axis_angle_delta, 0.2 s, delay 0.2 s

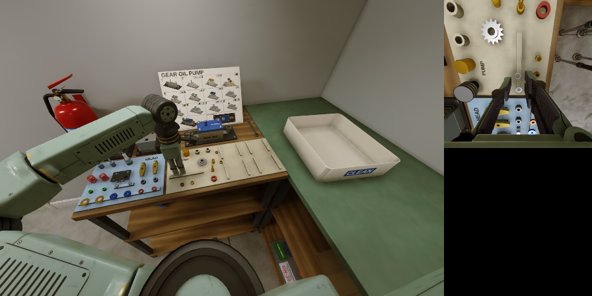R 617 37 63, 0 0 -100, -100 6 0, 26. Camera 234 -23 511, 68 -20 -70, -28 -96 0

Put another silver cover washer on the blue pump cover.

position: 0.0 0.0 -0.4; rotation: 0.17 0.98 -0.07 0.3
